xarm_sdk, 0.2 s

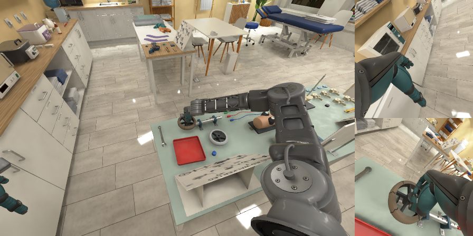R 454 -629 93, -1 1 -100, 69 -72 -1, 2, tips 18 33 106, 19 57 108, 7 43 64, -10 41 57. L 600 60 390, 0 0 -100, -100 0 0, 96, tips 15 12 123, 21 -106 124, 4 -106 125, -13 -107 122. Head -60 47. Camera 200 -69 766, 35 -59 -73, -86 -51 0
right.set_servo_cartesian([454.4, -628.9, 93.5, -179.4, 0.2, 43.8])
right.set_gripper_position(16)
right.move_thumb(17.6, 33.4, 106.5)
right.move_index(19.2, 56.9, 108.3)
right.move_middle(6.5, 43.3, 64.1)
right.move_ring(-9.9, 41.3, 57.2)
left.set_servo_cartesian([599.6, 59.8, 390.3, 179.9, -0.1, -90.0])
left.set_gripper_position(850)
left.move_thumb(15.1, 12.0, 123.1)
left.move_index(21.1, -105.7, 124.2)
left.move_middle(4.0, -106.2, 125.3)
left.move_ring(-12.5, -106.9, 121.5)
head.move(-59.5, 47.0)

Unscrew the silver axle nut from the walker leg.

right.set_servo_cartesian([454.3, -628.8, 91.5, -178.9, 0.0, 61.8])
right.set_gripper_position(0)
right.move_thumb(18.4, 39.4, 103.0)
right.move_index(20.1, 48.2, 104.0)
right.move_middle(6.5, 44.3, 63.4)
right.move_ring(-9.9, 42.3, 56.4)
left.set_servo_cartesian([599.6, 59.9, 390.6, 179.9, 0.0, -89.9])
head.move(-59.4, 47.0)
